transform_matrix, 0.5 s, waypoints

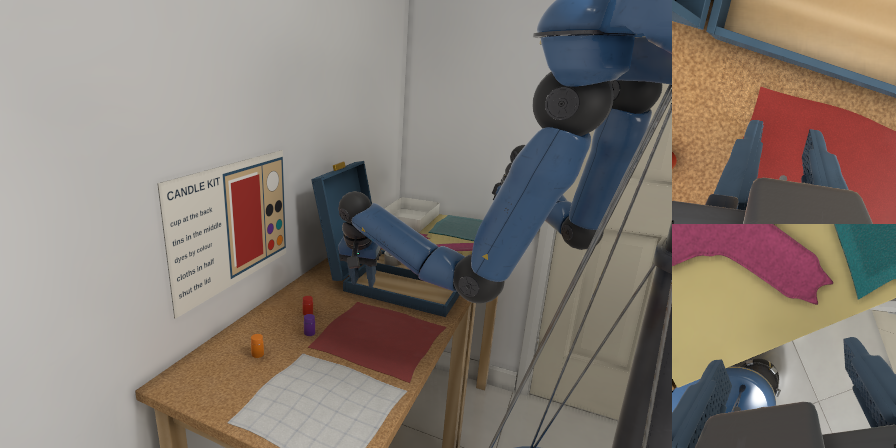R 427 -418 133, 26 0 -97, 0 -100 0, 94. L 526 167 94, 9 -29 -95, -94 -34 1, 35. Base. Camera -150 1036 626, 63 -71 -33, -75 -66 0
right matrix: 0.967 -0.002 0.256 0.427 -0.002 -1.000 -0.001 -0.418 0.256 0.000 -0.967 0.133; gripper: 0.094
left matrix: 0.326 -0.941 0.093 0.526 -0.894 -0.339 -0.292 0.167 0.306 0.012 -0.952 0.094; gripper: 0.035
base: 0.000 0.000 0.000

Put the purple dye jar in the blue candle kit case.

right matrix: 0.967 -0.002 0.256 0.427 -0.002 -1.000 -0.002 -0.418 0.256 0.001 -0.967 0.133
left matrix: 0.395 -0.916 0.075 0.550 -0.899 -0.402 -0.172 0.330 0.187 0.001 -0.982 0.084; gripper: 0.047
